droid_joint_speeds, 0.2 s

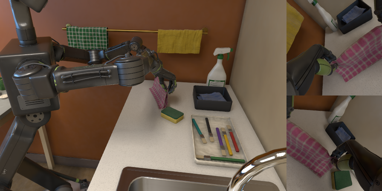R joints 99 21 -103 86 59 -66 76, 608 -53 1006, 6 1 -100, 100 -2 6, 0, tips 15 48 122, 21 60 126, 4 60 125, -12 52 121, -28 57 109. L joints 64 28 -48 84 43 -78 26, 634 146 1006, 7 -1 -100, -97 23 -7, 0, tips 15 -46 122, 21 -59 125, 3 -57 125, -13 -52 120, -28 -54 109. Torso joints 440. Base. Camera 172 -941 1483, 29 84 -46, 94 -33 0

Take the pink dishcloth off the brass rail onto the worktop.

[-0.09, -0.12, -0.06, -0.39, 0.13, 0.17, -0.24, 1.00, 0.000, 0.000, 0.000, 0.000, 0.000, 0.000, 0.000, 0.000, 0.000, 0.000, 0.000, 0.000, 0.000, 0.000, 0.000, 0.05, -0.18, -0.05, -0.43, -0.02, 0.12, -0.12, 1.00, 0.000, 0.000, 0.000, 0.000, 0.000, 0.000, 0.000, 0.000, 0.000, 0.000, 0.000, 0.000, 0.000, 0.000, 0.000, 0.001, 0.000, 0.000, 0.00]
